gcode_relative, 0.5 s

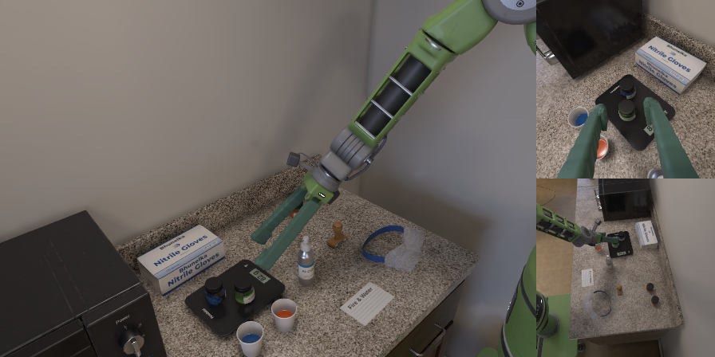R 640 381 173, 35 55 -76, 84 -54 0, 70. Camera 58 807 783, 68 -53 -50, -64 -77 -5

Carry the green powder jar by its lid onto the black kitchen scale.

M2
